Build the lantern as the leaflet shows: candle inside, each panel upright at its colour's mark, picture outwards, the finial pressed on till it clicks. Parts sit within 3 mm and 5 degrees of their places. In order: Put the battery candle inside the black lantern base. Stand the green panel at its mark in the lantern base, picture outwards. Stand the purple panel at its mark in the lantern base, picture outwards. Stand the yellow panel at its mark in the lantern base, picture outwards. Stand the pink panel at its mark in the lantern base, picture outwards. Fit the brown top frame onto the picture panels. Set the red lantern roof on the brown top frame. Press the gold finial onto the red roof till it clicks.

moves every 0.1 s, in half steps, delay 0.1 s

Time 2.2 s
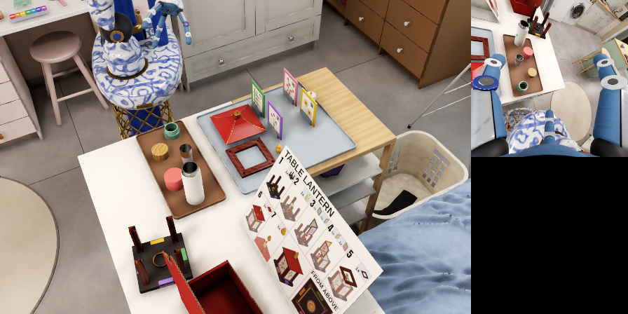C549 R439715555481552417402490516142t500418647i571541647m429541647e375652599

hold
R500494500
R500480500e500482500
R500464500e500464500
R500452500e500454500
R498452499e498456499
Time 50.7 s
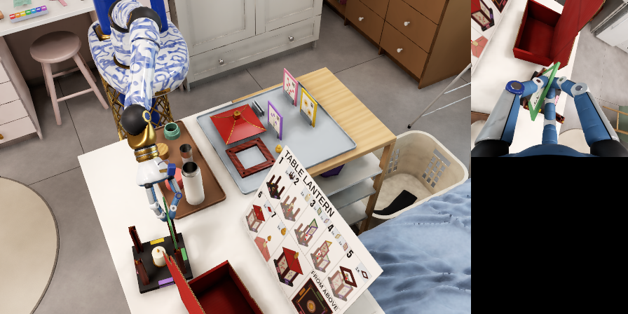C549 R449750409524572435405503468001t500489647i505505646m494505645e432687530

hold
hold
hold
R500516497504500501500
R500536493507500500500
R499554492
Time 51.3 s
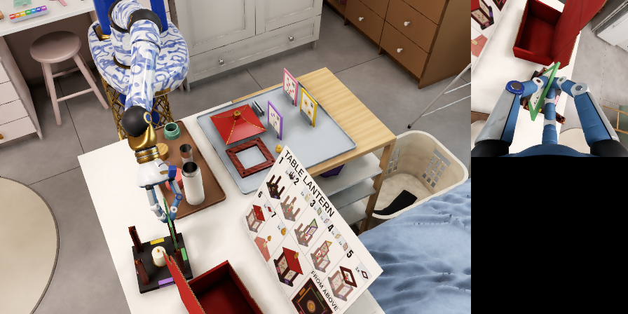C549 R449752409523574436405503468001t500489647i505505646m494505645e432689529

R498564496
R499568502500500500500
R499566502
R498556499
R498542499
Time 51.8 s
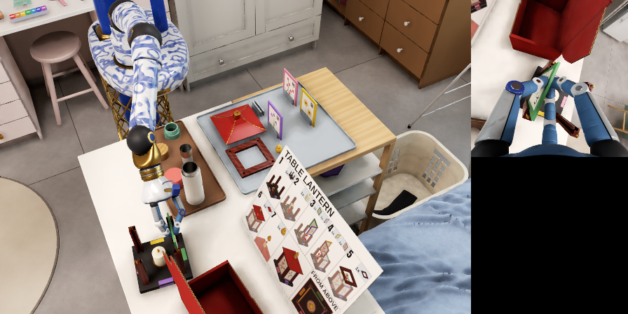C549 R449768408523575438405503468001t500489647i505505646m494504645e431697525

R497530500
R497522500t500513493i486491490m513492491
Rt500505498i495497497m505497497
Rt500499500i500501500m499500500
R498500499t500499500i501501500m499501500
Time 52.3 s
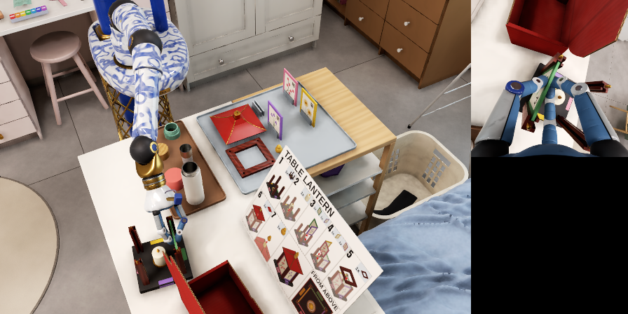C549 R449776408523575438405503468001t500488647i505504646m494504645e431701524

Rt500499499i501501500m498501500
R500500500t500499499i502501500
Rt500496499i506503500m495503500
Rt500493499i509504500m493504500
hold
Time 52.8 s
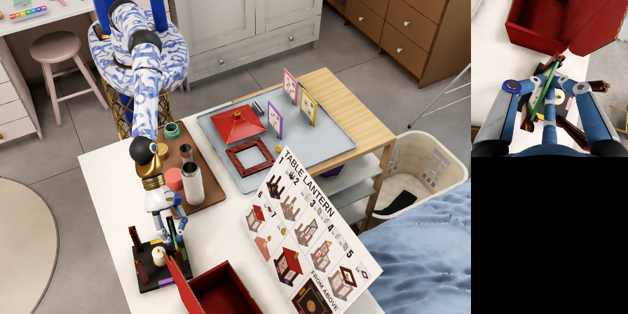C549 R449776408523575438405503468008t500484647i508506646m491506646e431701524

Rt500498500m495502501
Rt500501500
hold
Ri501500500
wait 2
R500476500
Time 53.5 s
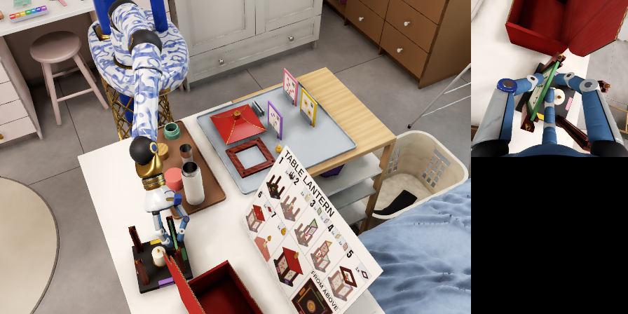C549 R449776408523575438405503468022t500480646i516509646m484509646e431701524

R499452502
R501426506502500501500
R506416512t500498500i502501500m497502500
R522426537506500502500e529448534
R538450563512500504500m498501500
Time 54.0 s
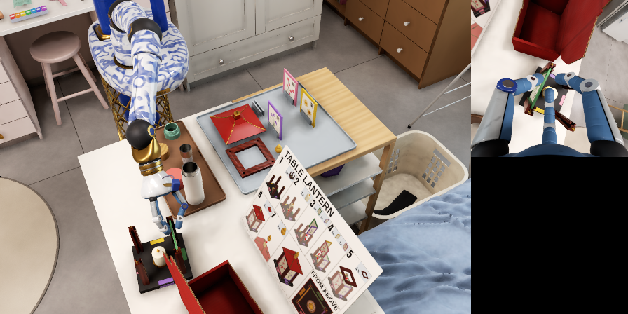C549 R450760410523576439405503468024t500480646i517510646m483510646e432694527

R549472582514502505500
R552490587514502505500
R554496591514500505500
R554498591512498507500
R554498591510498507500
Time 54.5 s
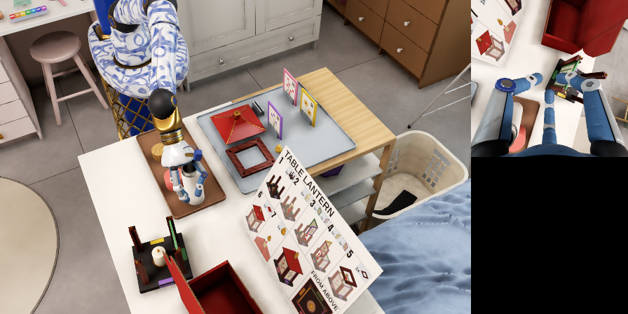C549 R463755431520583447405503469027t500479646i518510646m481511646e444680541

R554498591508498506500
R554498591508498506500
R553498590505496506500e537478570
R554500591505496506500
R554500591507496508500
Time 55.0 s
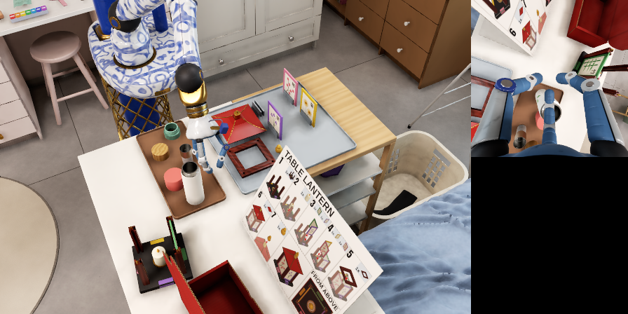C549 R477754455517586452406499466027t500479646i518510646m481511646e453671559

R549506584506496509500
R543514572507496508500
R528526543
R511534516503498502500
R500524503
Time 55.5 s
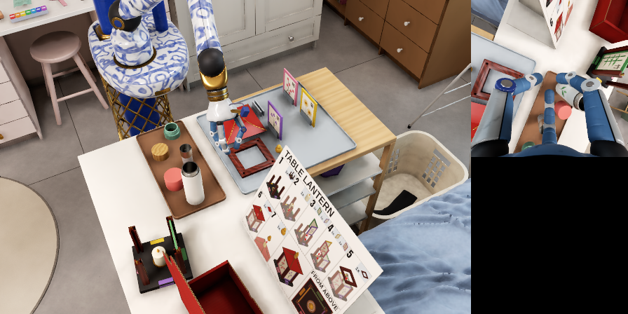C549 R488757472513589456407496463027t500479646i518510646m481511646e460669573

hold
hold
hold
hold
B494497500
B483491500
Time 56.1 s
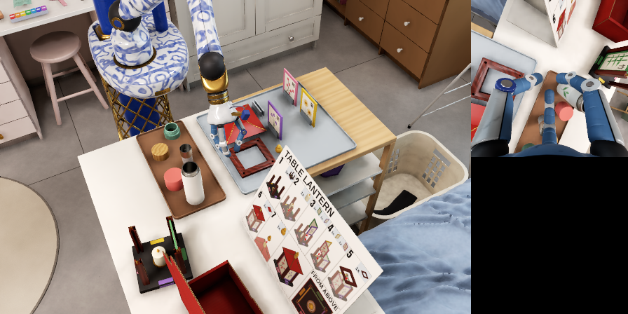C549 R488760472513589456407495463027t500479646i518510646m481511646e460670572

B471485501
R496496502 B461480501
B454477501
B450474501
B449473501
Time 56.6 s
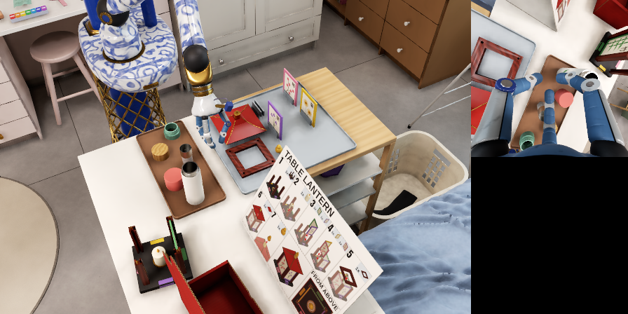C549 R474760483513589457407495463027t500479646i518510646m481511646e446670583

B450475501
B456478501
B464482501
B475487501
B487493501
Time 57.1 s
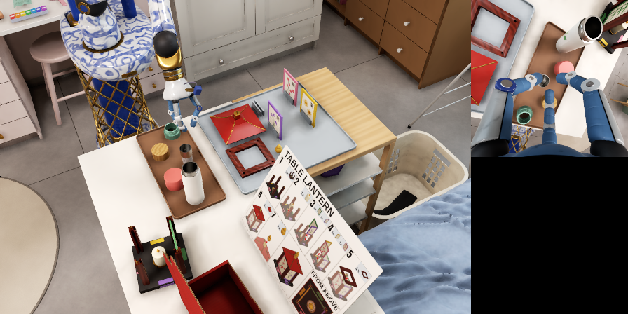C549 R452759500514589456408496462027t500479646i518510646m481511646e424670600

hold
hold
hold
hold
hold
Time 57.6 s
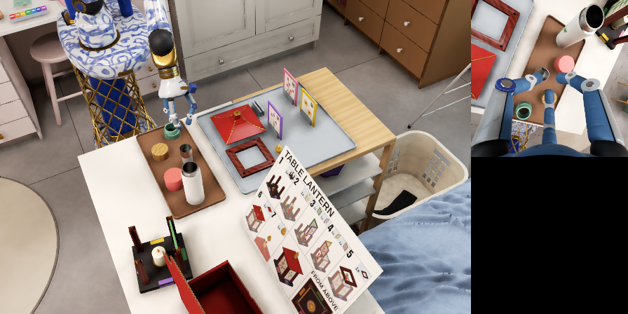C549 R450760502513589457408495462027t500479646i518510646m481511646e421670602

hold
R522502511497498500500
R546502522
R573504536494496501500
R590506541493494500500
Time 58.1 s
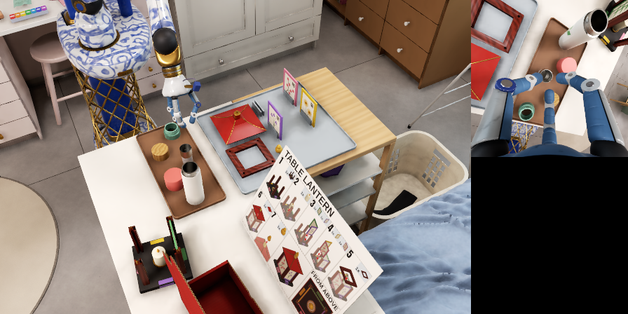C549 R455760505514589456408495461027t500479646i518510646m481511646e423671604

R598506547491494498500
R599506548491496498500
R599506548490496497500
R600506546489496494500
R602506548489496494500
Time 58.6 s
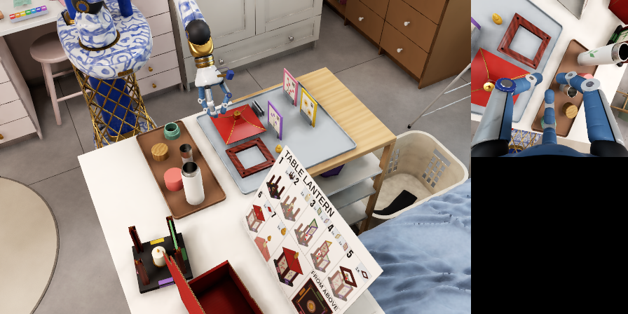C549 R480762516516585450410492458027t500479646i518510646m481511646e433680615

R599506548490498493500
R599506548490498490500
R599506548488498489500e526562535
R596508545487498488500
R589508542488500486500
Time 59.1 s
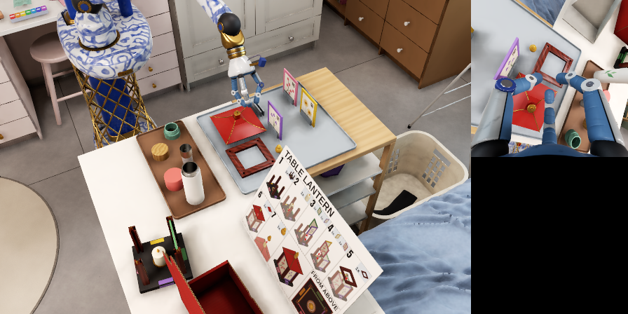C549 R507763528523578442410495457027t500479646i518510646m481511646e440694625

R567504534490500487500
R547502524493498490500
R529502515
R515500507498500496500
R506498502
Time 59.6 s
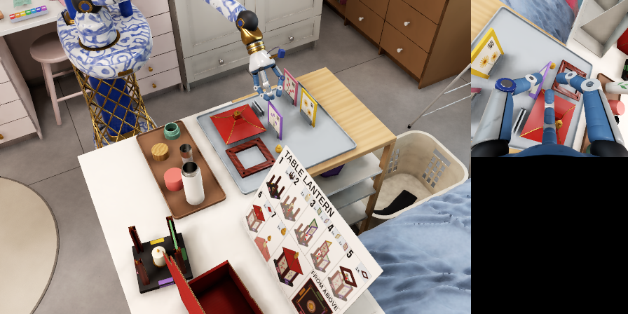C549 R524765536530571437410499456027t500479646i518510646m481511646e443705628

hold
R501500498
hold
hold
hold
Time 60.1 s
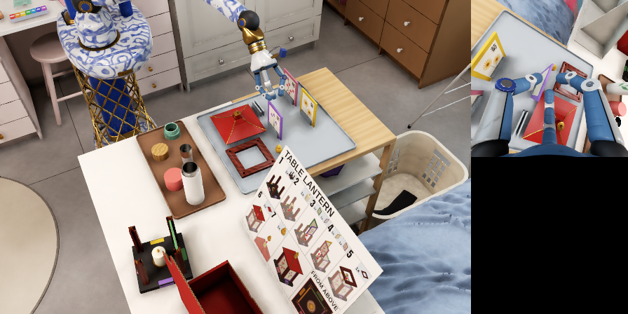C549 R525765536531571436410500457027t500479646i518510646m481511646e444706628

R493516500499500502500
R488536496
R491552496499500502500
R494556498
R498548499
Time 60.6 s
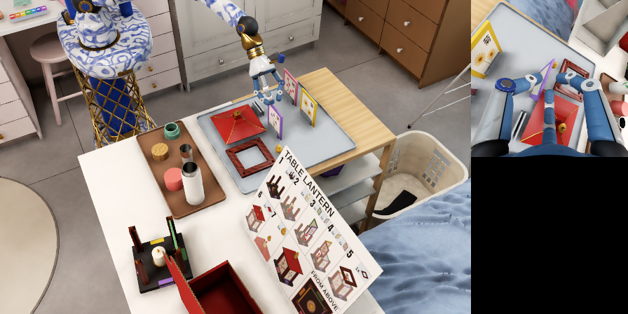C549 R523771536530571436410499457027t500479646i518510646m481511646e444709628

R500534500
R498518499
R500506500
hold
Rt500502500i498499500m502499500
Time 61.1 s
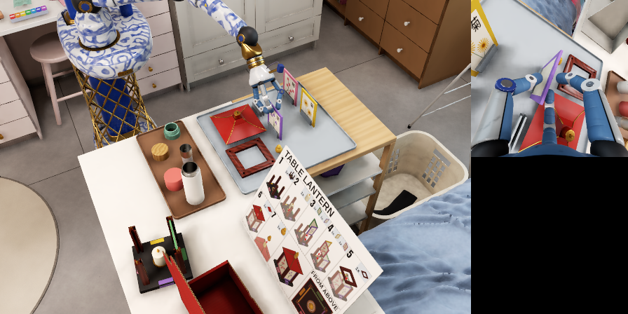C549 R523779535530571436410499457027t500479646i518510646m481511646e445713628

Rt500505500i496498500m504498500
Rm504498500
Rt500505500i496498500m504498500
Rt500505500i496498500m504498500
Ri496498500m504498500
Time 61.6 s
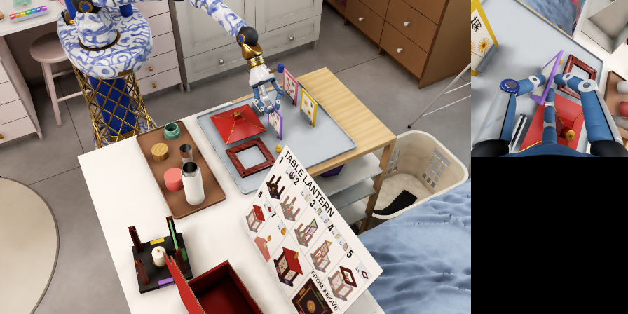C549 R523779535530571436410499457017t500484646i514508646m486508647e445713628

Rt500505500i496498500m504497500
Rt500505500i496497500m504497500
Rt500501500i496497500m505497500
Rt500499500i496497500m500500499
Ri495496499m499500499
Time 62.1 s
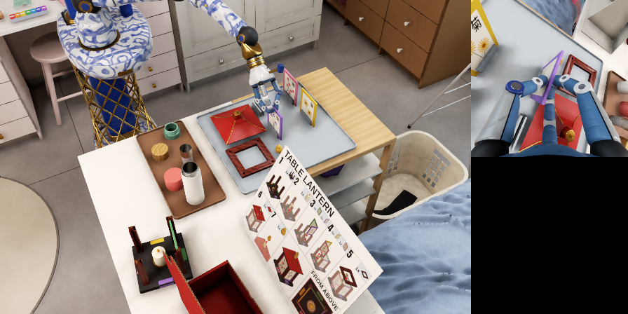C549 R523779535530571436410499457007t500488647i510506647m490506647e445713628

Ri495496499
Rt500506498i495496497m506496498
Rt500512494i489493492m514492493
Rt500518490i483489486m520488487
Rt500517490i483488486m519489487
hold
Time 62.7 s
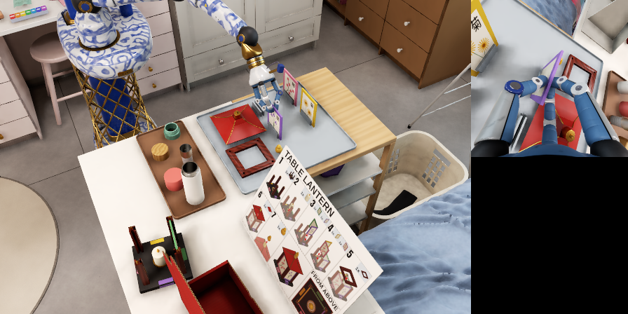C549 R523779535530571436410499457001t500489646i505504646m494504645e445713628

Rt500516491
Ri483489487
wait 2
R499476502
R497450500
R489424502502500501500
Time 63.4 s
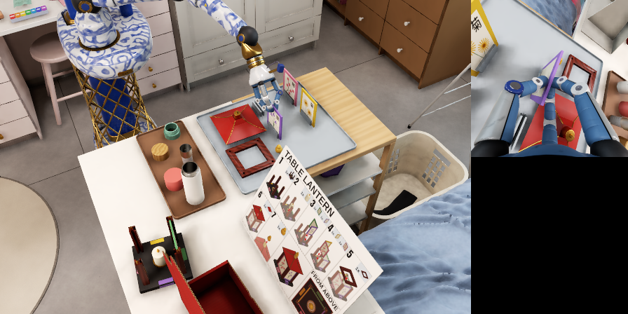C549 R523778535530571436410499456001t500489646i505504646m494504645e444712628

R476412499504498505500
R446424502507494510500
R418448503511490516500
R402464503512488517500
R395472503512488517500e460412507
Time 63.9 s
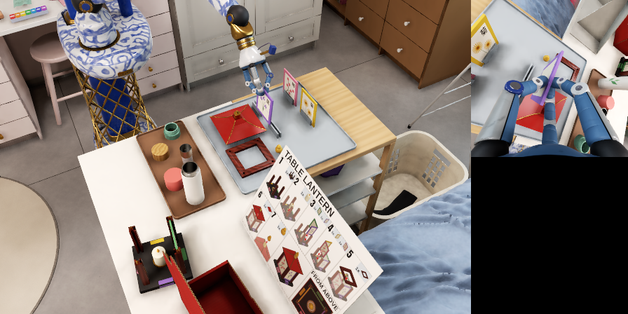C549 R512759536528575441412495452001t500489646i505504646m494504645e440692631

R394476504512488517500e454418500
R395476506513488515500e449418494
R395474503513490512500e443420489
R395474503513492510500
R394476504511492508500
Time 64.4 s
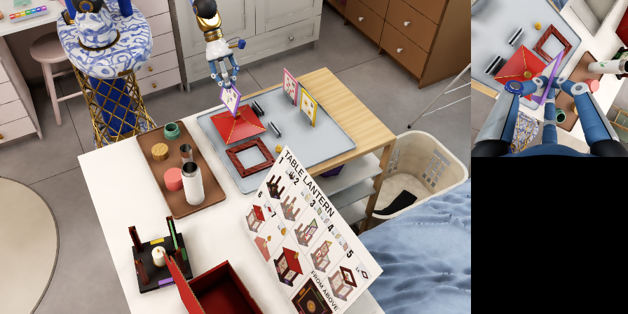C549 R485752538524584452419490442001t500489646i505504646m494504645e426669631

R394476504511492506500
R395474503510494503500
R393474502509496502500
R393476502507498500500
R394476504507498500500
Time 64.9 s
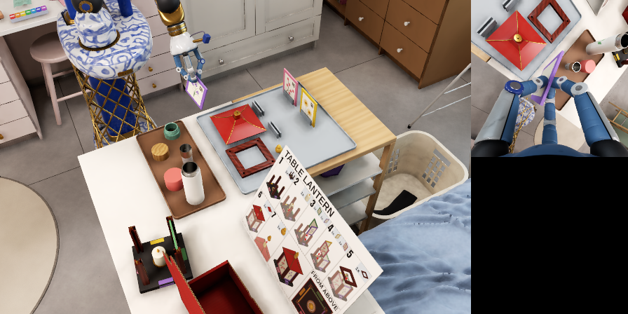C549 R457745540524589461424493436001t500489646i505504646m494504645e406651627

R393474502506500499500
R393474502505502496500
R396476504504504495500
R404480505502504497500
R423488502504504498500
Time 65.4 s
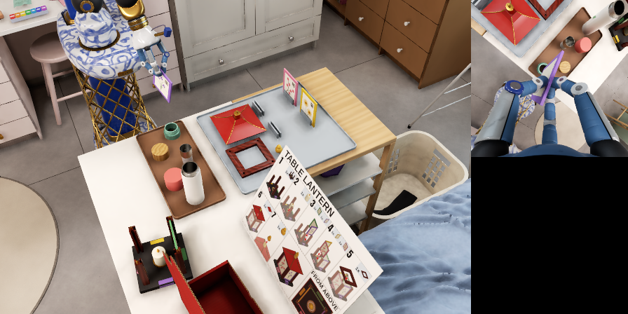C549 R430738541528590465424498435001t500489646i505504646m494504645e379640625

R446492502
R471492498500502500500
hold
hold
hold
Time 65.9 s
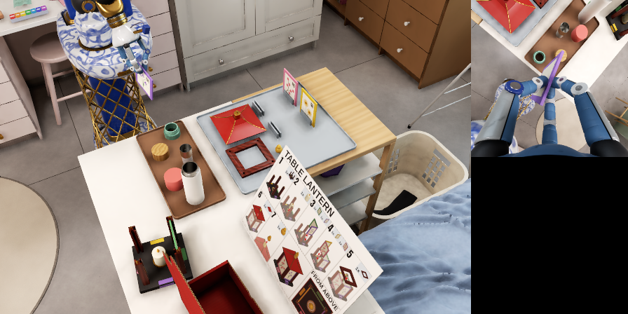C549 R418736542529589466423501436001t500489646i505504646m494504645e355638618

hold
B501497502
B502491506
B503484510
R497500498 B504478514
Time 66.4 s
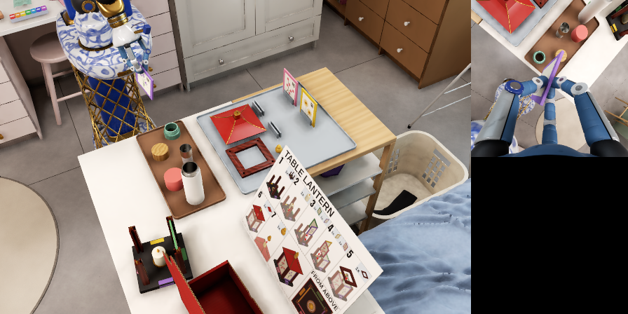C549 R418736542529589466423500436001t500489646i505504646m494504645e355638617

B505473518
B507467522
B508461525
B509455528
B510451531
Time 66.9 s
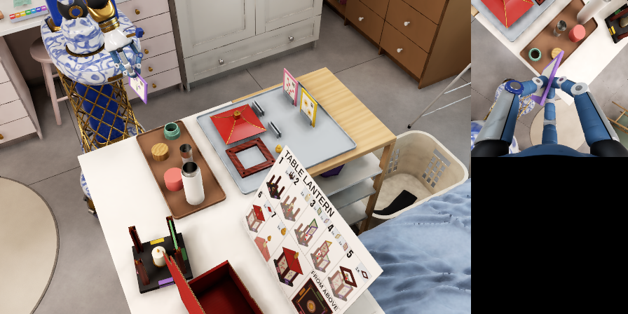C549 R412736536531589468428500431001t500489646i505504646m494504645e344638607

B512447535
B513443538
B513440539
B513436541
B514434542
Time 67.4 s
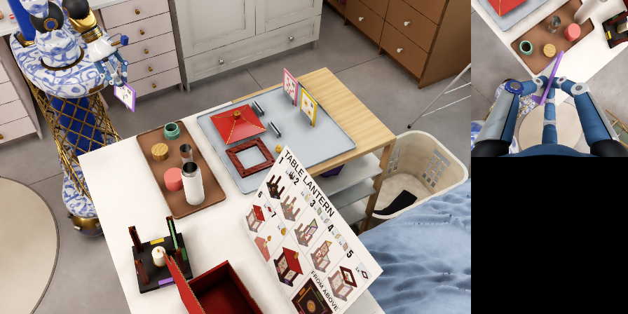C549 R403736526535589472438500422001t500489646i505504646m494504645e327638587

B515434543
B515433544
B515432544
B515432544
B515433543
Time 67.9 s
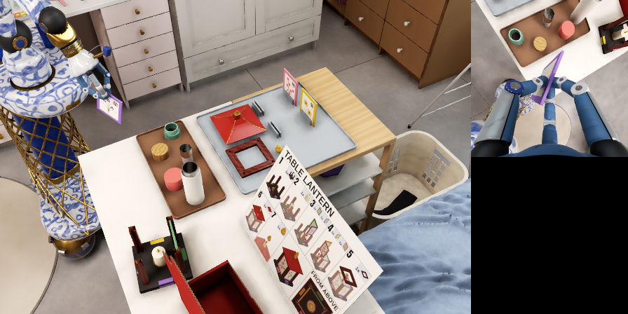C549 R394736511539589478451500413001t500489646i505504646m494504645e308638560

B515434543
B514437541
B514439540
B513440541
B510445535
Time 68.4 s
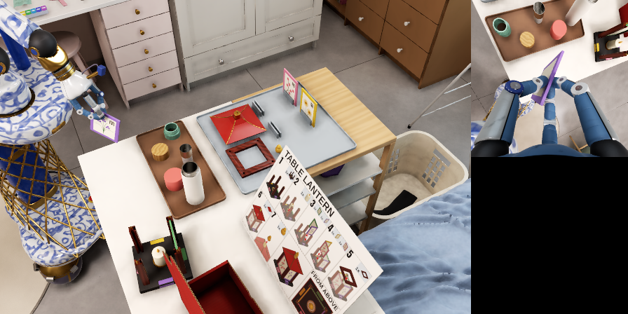C549 R395739492541590485465501406001t500489646i505504646m494504645e293638529

R464486524 B509451530
R474492522503500503500 B510456528
R465488528503498503500 B509461525
R471490534e533498506 B507467522
R483494534501494502500 B506472518
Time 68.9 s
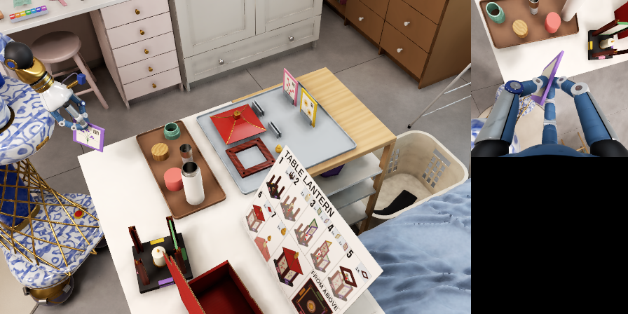C549 R384736480543590490474501403001t500489646i505504646m494504645e281639503

R486492539501492502500 B505478514
R485488545500490502500 B503483510
R484488545 B502490507
R486490543 B501495504
R484492539500492500500 B504492509
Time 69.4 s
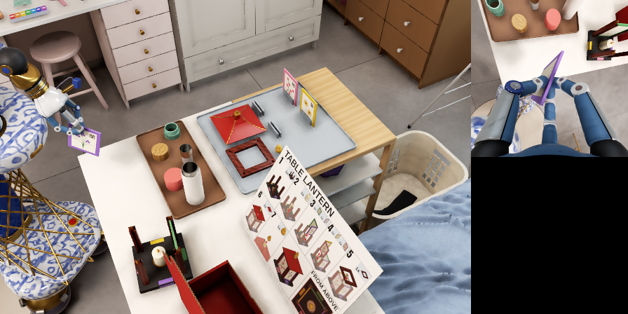C549 R383736477543590492480501402001t500489646i505504646m494504645e279639492

R484492537 B510482521
B518469536
B525458547
B529451556
B532448561
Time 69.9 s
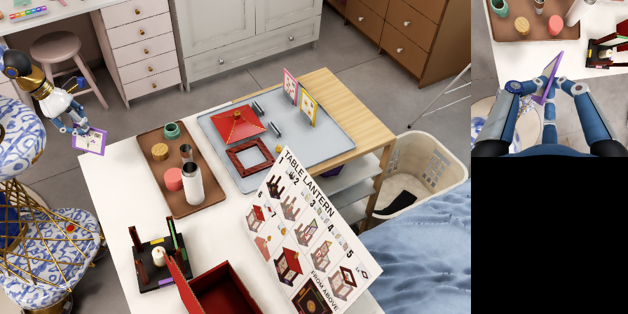C549 R388736476544590497490501400001t500489646i505504646m494504645e282639479

B532448561
B531450559
B526457551
B520465541
R474492528 B514476528
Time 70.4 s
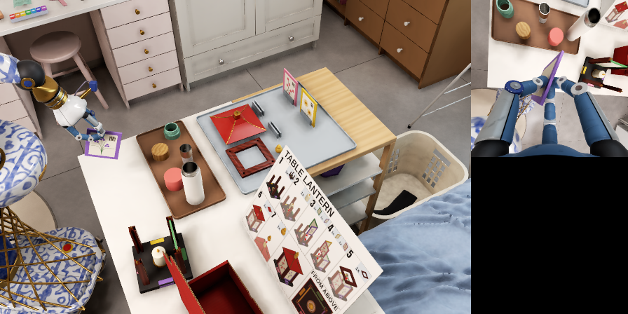C549 R399736471543590506512501401001t500489646i505504646m494504645e295639453

B507488513
hold
hold
hold
hold
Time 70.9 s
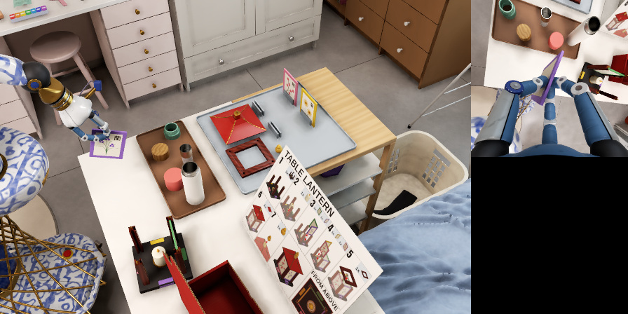C549 R402736471543590508517501401001t500489646i505504646m494504645e299639447

hold
hold
R484488498502496498500e531500510
R496486467504500497500e535502497
R509486435507502495500e541506483
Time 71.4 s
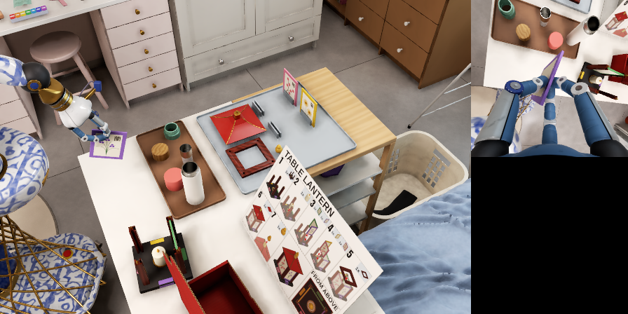C549 R403735469544590508516501401001t500489646i505504646m494504645e299639446

R520488410507506493500e545512466
R524492392507508491500e552520444
R527498389507508491500e556530427
R531500401507502491500e560542411
R531504399505500491500e557552403
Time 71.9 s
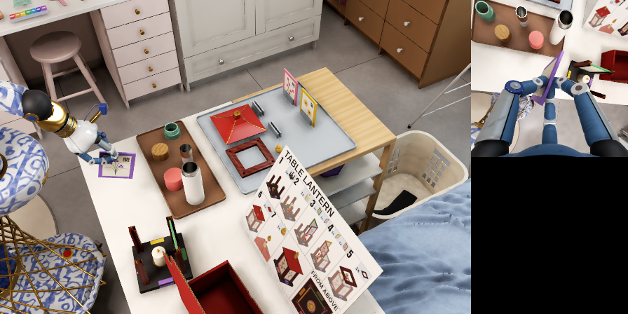C549 R413735448548587513514507401001t500489646i505504646m494504645e303642435

R533504400506498489500e555560402
R537504402504496484500e555566404
R539506404502494482500e553572408
R537506404501492480500
R537504404501492480500
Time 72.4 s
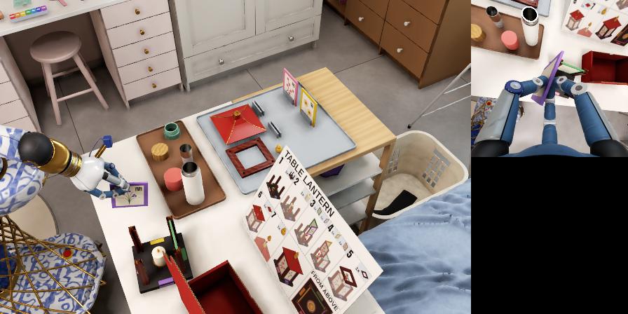C549 R424736421557580518518510402001t500489646i505504646m494504645e306655413

R537502404499492478500
R534504410495490475500
R531504417495492475500
R523502436496494481500
R514500457498496488500
